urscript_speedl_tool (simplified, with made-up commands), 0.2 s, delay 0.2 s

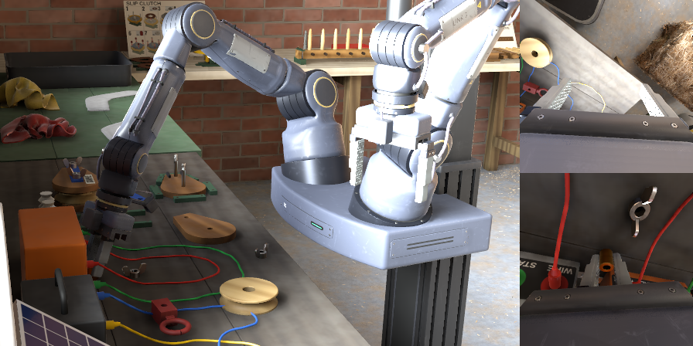R -303 673 1556, -26 94 -23, 67 0 -74, 21. L 216 409 1307, 0 100 0, 76 0 -65, 110. Base. Camera 695, 1 29 96, 100 -3 0

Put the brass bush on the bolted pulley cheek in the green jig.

right: speedl(in_tool([0.000, 0.001, -0.111, 0.00, 0.00, 0.00]), a=5)
right: rq_move(255)
left: speedl(in_tool([0.000, 0.000, 0.000, 0.00, 0.00, 0.00]), a=5)
left: rq_move(0)
set_base([0.000, 0.000, 0.00])
